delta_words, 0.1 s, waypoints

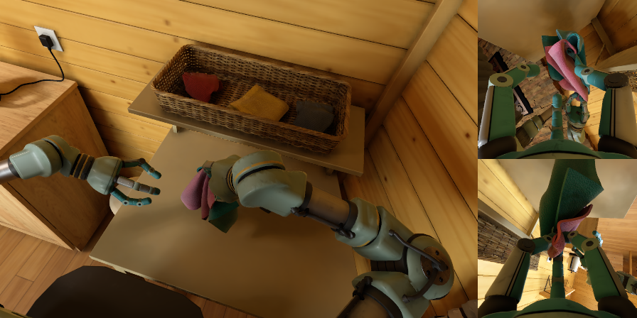R -10 541 363, -30 79 53, -87 0 -49, 5, tips 0 -6 147, 9 7 148, -11 8 147. L -178 631 383, 88 47 -3, 8 -8 99, 62, tips 0 39 147, 34 -19 147, -34 -20 146. Base. Camera 874, 6 79 61, 100 -7 0

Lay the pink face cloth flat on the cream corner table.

R right 1 near 1 tipaway 0 open 45t500534473i458475456m539476460 L away 1 tipnear 1 open 1t500500500i501500500m500500500 B500500500
